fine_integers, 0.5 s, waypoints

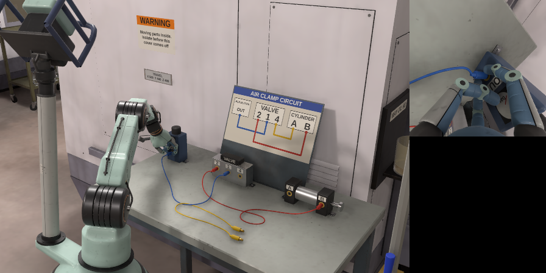R 642 377 50, 46 0 -89, 89 -2 46, 31, tips 0 28 102, 18 11 147, -18 11 146. Base. Camera -734 -939 958, 72 57 -40, 62 -78 -1
64212,37681,4991,19736,19416,4713,3101,0,2850,10223,1795,1089,14705,-1803,1082,14625,0,0,0

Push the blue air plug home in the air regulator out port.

62494,37763,4849,19143,18915,5413,3040,0,2843,10228,1847,1011,14684,-1870,997,14591,-8,0,0
